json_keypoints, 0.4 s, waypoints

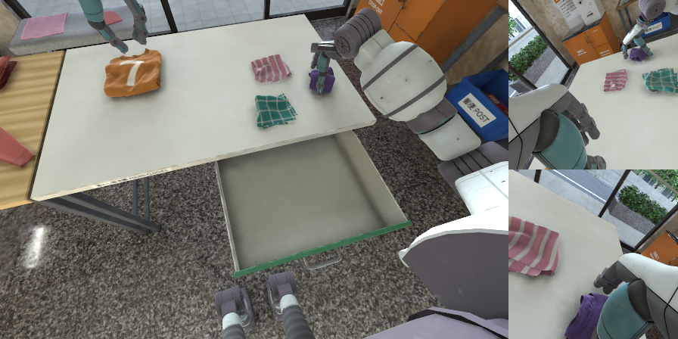R 766 -422 832, 1 0 -100, 96 -29 0, 119, tips 21 -14 152, 30 130 154, 6 130 155. L 759 148 1062, 0 0 -100, -57 82 0, 27, tips 21 -34 153, 30 -82 154, 5 -82 154. Base. Head -15 64. Camera 201 -16 1353, 42 -11 -90, -26 -97 0
{"right": {"points": [765.9, -422.0, 951.7, 700.0, -401.3, 831.5, 833.0, -441.7, 831.9], "thumb": [21.5, -14.0, 151.8], "index": [30.4, 129.8, 153.5], "middle": [5.8, 130.2, 154.5]}, "left": {"points": [759.4, 148.2, 1182.0, 745.9, 167.7, 1062.0, 772.6, 128.7, 1062.0], "thumb": [21.4, -34.0, 153.2], "index": [29.6, -81.7, 154.3], "middle": [5.4, -81.7, 154.1]}, "base": [0.0, 0.0, 0.000], "head": [-0.263, 1.116]}

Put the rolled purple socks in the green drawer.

{"right": {"points": [765.4, -421.7, 949.1, 700.7, -401.3, 828.7, 831.9, -441.3, 829.5], "thumb": [21.5, -8.5, 152.8], "index": [29.9, 126.3, 154.5], "middle": [5.8, 126.7, 154.5]}, "left": {"points": [759.2, 148.5, 1182.1, 745.6, 168.1, 1062.1, 772.5, 128.9, 1062.0], "thumb": [21.4, -33.8, 153.1], "index": [29.6, -81.9, 154.4], "middle": [5.4, -81.7, 154.0]}, "head": [-0.261, 1.114]}
